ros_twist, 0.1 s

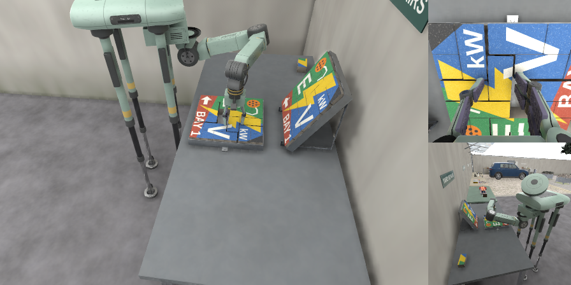R 385 -428 70, 0 0 -100, -96 27 0, 61. Base. Camera 187 -1343 858, 8 70 -71, 99 -13 -2

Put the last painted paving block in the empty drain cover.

twist: {linear: {x: 0.037, y: 0.066, z: 0.087}, angular: {x: 0.00, y: 0.00, z: 0.00}}
gripper: {position: 0.061}
cmd_vel: {linear: {x: 0.000, y: 0.000}, angular: {z: 0.00}}
